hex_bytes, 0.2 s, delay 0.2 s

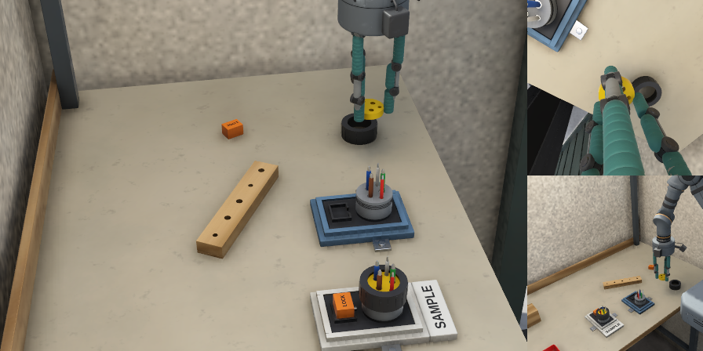R 134 702 1152, 0 100 0, -100 0 10, 43. Camera 1677, -2 59 81, 100 4 0

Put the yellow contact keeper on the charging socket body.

A1D7417F98137F2AC2BCF
